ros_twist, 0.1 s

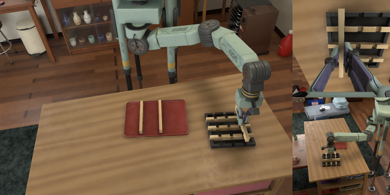R 628 481 72, -1 0 -100, 18 -98 0, 11. Base. Camera 1330 286 906, -67 -18 -72, -17 98 -8

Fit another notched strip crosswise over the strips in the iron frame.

twist: {linear: {x: -0.002, y: -0.006, z: -0.031}, angular: {x: 0.00, y: 0.00, z: 0.00}}
gripper: {position: 0.000}
cmd_vel: {linear: {x: 0.000, y: 0.000}, angular: {z: 0.00}}
